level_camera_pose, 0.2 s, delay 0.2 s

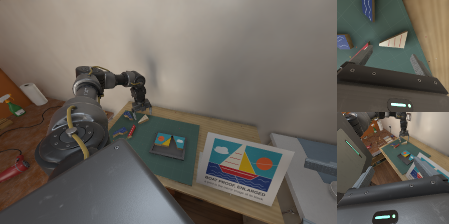R 240 233 61, -69 41 60, 66 0 75, 110. L -182 611 640, 0 100 2, 88 -1 47, 103. Base. Camera 1632, 0 67 74, 100 0 0
R560558265431541560566500575110 L455653410500600502588499547103 B500500500

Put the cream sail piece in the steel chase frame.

L452657412500600500581500558103
